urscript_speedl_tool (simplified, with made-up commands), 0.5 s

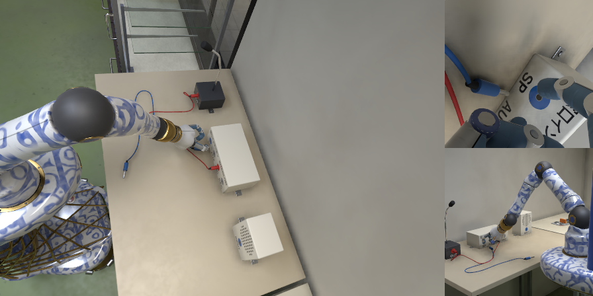R 130 859 453, 68 69 24, 66 -72 21, 41, tips 0 29 102, 24 14 147, -25 14 147. Base. Camera 903, 22 87 44, 97 -25 0

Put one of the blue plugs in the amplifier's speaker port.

speedl(in_tool([0.002, 0.041, -0.055, 0.02, -0.07, 0.07]), a=5)
rq_move(182)
set_thumb([0.000, 0.000, 0.000])
set_index([0.000, 0.000, 0.000])
set_middle([0.000, 0.000, 0.000])
set_base([0.000, 0.000, 0.000])
